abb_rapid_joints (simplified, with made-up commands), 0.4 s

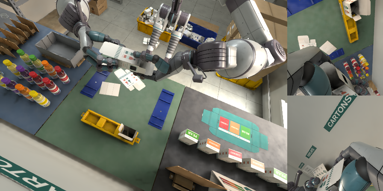R joints 74 45 -44 103 108 -31 46, 764 -36 335, -18 98 -9, 98 18 -2, 60, tips 21 18 153, 30 99 154, 5 99 155. L joints 89 49 -55 104 109 -58 144, 750 38 322, 18 -98 9, 0 9 100, 56, tips 21 -20 153, 30 -96 155, 6 -96 155. Torso joints 451. Base. Camera 1068 157 711, -46 -9 -88, -41 91 12
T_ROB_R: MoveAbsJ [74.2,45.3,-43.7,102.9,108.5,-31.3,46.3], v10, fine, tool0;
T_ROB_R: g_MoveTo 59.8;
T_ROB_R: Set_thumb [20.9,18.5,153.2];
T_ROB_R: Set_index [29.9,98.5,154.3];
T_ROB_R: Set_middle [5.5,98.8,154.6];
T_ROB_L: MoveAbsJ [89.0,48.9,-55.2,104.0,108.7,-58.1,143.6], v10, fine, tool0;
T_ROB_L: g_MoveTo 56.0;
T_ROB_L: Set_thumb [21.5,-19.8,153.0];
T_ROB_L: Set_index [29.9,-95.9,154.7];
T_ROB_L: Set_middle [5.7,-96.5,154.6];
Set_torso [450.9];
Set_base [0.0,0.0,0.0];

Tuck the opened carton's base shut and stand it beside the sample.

T_ROB_R: MoveAbsJ [74.2,45.3,-43.8,103.0,108.4,-31.3,46.3], v10, fine, tool0;
T_ROB_R: g_MoveTo 44.8;
T_ROB_R: Set_thumb [21.3,26.0,152.5];
T_ROB_R: Set_index [29.6,94.2,154.6];
T_ROB_R: Set_middle [5.5,96.7,154.3];
T_ROB_L: MoveAbsJ [89.0,48.9,-55.2,104.0,108.8,-58.2,143.5], v10, fine, tool0;
T_ROB_L: g_MoveTo 41.8;
T_ROB_L: Set_thumb [21.5,-28.0,153.0];
T_ROB_L: Set_index [29.9,-86.7,154.8];
T_ROB_L: Set_middle [5.7,-87.3,154.6];
Set_base [-0.1,0.1,0.0];
